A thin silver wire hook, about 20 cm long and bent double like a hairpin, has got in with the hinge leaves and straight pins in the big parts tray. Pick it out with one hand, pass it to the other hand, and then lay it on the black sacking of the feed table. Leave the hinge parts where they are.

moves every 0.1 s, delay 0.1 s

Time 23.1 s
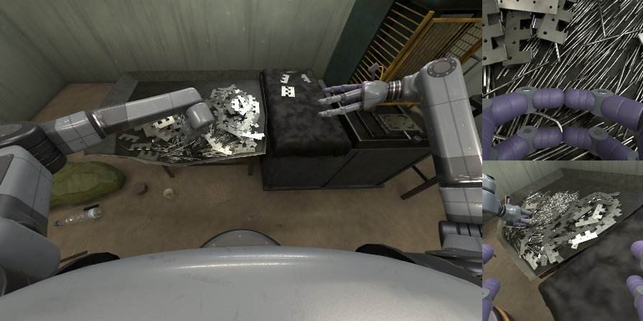C556 R583598385417544534549527583152t522413676i522587676m478587676r478413676e630599259 L438653393459581543573500569000t522509655i522493655m478491655r478510656e386568300

hold
hold
hold
hold
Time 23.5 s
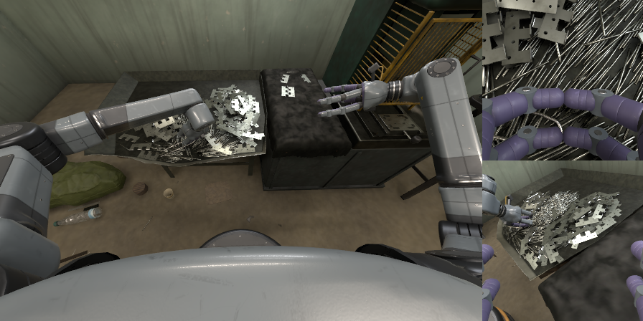C556 R583598385417544534549527583152t522413676i522587676m478587676r478413676e630599259 L438653393459580543573500569000t522509655i522493655m478491655r478510656e385568300

Lm500501500r500498499
Lt500501500i500499500m500499501r500500499
Lt500505500i500494500m500495501r500504500
Lt500507500i500491500m500492501r500506500
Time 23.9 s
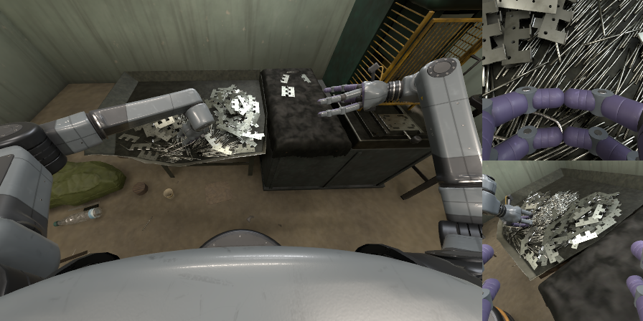C556 R583598385417544534549527583152t522413676i522587676m478587676r478413676e630599259 L438653392459581543573500568000t522509655i522492655m478491655r478510656e385568300

Lr500506501
Li500496501
hold
hold
